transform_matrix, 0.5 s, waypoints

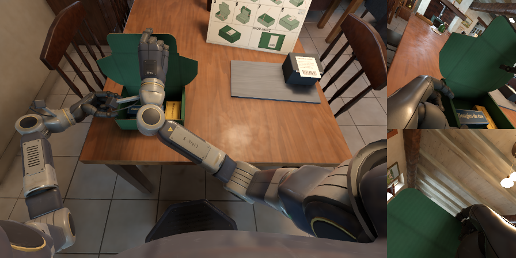R 579 34 993, 91 -15 -38, 37 -6 93, 52, tips 15 3 125, 15 96 125, 6 43 74, -10 40 66, -22 39 60. L 512 197 834, -14 -94 -30, -99 16 -2, 35, tips 22 -14 124, 20 -84 126, 7 -44 72, -10 -40 64, -21 -40 58. Base. Head -9 60. Camera 96 -10 1339, 49 -8 -87, -16 -99 0
right matrix: 0.160 0.372 0.914 0.579 0.987 -0.061 -0.148 0.034 0.001 0.926 -0.377 0.993; gripper: 0.052; thumb: 0.015 0.003 0.125; index: 0.015 0.096 0.125; middle: 0.006 0.043 0.074; ring: -0.010 0.040 0.066; little: -0.022 0.039 0.060
left matrix: -0.068 -0.987 -0.145 0.512 -0.290 0.158 -0.944 0.197 0.955 -0.022 -0.297 0.834; gripper: 0.035; thumb: 0.022 -0.014 0.124; index: 0.020 -0.084 0.126; middle: 0.007 -0.044 0.072; ring: -0.010 -0.040 0.064; little: -0.021 -0.040 0.058
base: 0.000 0.000 0.000
head: -0.160 1.052

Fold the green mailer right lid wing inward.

right matrix: 0.161 0.207 0.965 0.571 0.987 -0.028 -0.159 0.036 -0.006 0.978 -0.209 0.963; gripper: 0.044; thumb: 0.015 0.008 0.125; index: 0.015 0.083 0.126; middle: 0.006 0.043 0.073; ring: -0.010 0.040 0.065; little: -0.021 0.039 0.059
left matrix: -0.049 -0.987 -0.153 0.511 -0.304 0.161 -0.939 0.196 0.951 0.001 -0.308 0.825; gripper: 0.040; thumb: 0.015 -0.009 0.124; index: 0.015 -0.083 0.126; ring: -0.010 -0.040 0.065
